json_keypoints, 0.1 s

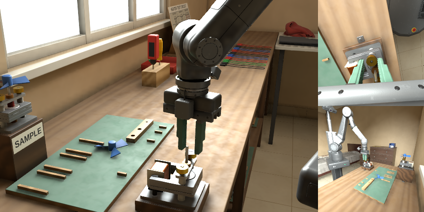R 362 256 128, 0 0 -100, -99 -15 0, 28. Base. Camera -18 809 466, 61 -72 -35, -76 -65 0
{"arm": {"points": [361.4, 255.4, 247.7, 385.5, 259.1, 127.7, 337.7, 252.1, 127.7]}, "base": [0.0, 0.0, 0.000]}

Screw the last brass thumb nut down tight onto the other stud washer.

{"arm": {"points": [360.6, 255.1, 247.2, 380.6, 269.9, 127.2, 340.5, 240.4, 127.2]}, "base": [0.1, 0.2, 0.000]}
